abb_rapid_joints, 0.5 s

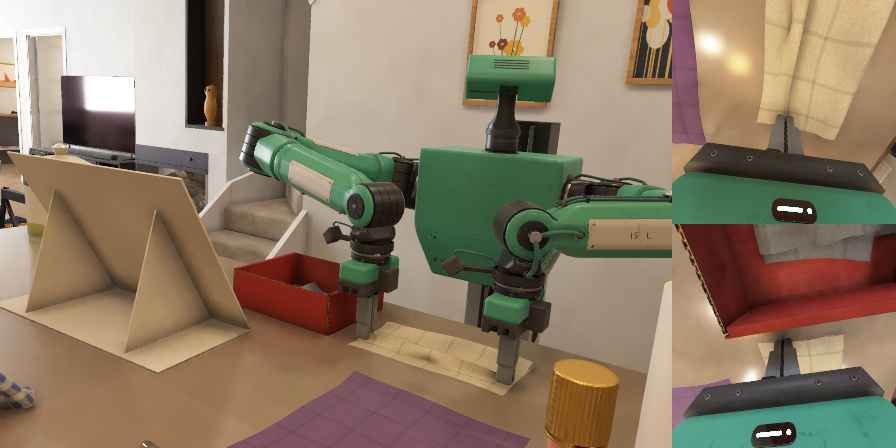R joints 104 18 -103 93 -78 81 -17, 584 -13 935, 1 0 -100, -100 1 -1, 2. L joints 101 45 -100 104 97 -86 -34, 582 220 935, 0 0 -100, -100 2 0, 2. Torso joints 552. Base. Camera 1329 427 1286, -81 -55 -20, -57 82 6
T_ROB_R: MoveAbsJ [103.8,18.1,-103.0,92.8,-77.9,80.8,-17.3], vmax, fine, tool0;
T_ROB_R: g_MoveTo 1.9;
T_ROB_L: MoveAbsJ [101.5,45.2,-100.1,103.6,96.9,-86.0,-33.6], vmax, fine, tool0;
T_ROB_L: g_MoveTo 2.0;
Set_torso [552.1];
Set_base [0.0,0.0,0.0];

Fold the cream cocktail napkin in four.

T_ROB_R: MoveAbsJ [103.4,17.9,-103.2,92.6,-78.2,80.5,-17.4], vmax, fine, tool0;
T_ROB_R: g_MoveTo 0.0;
T_ROB_L: MoveAbsJ [101.1,45.1,-100.2,103.3,96.6,-85.7,-33.7], vmax, fine, tool0;
T_ROB_L: g_MoveTo 0.0;
Set_base [0.0,0.2,0.0];
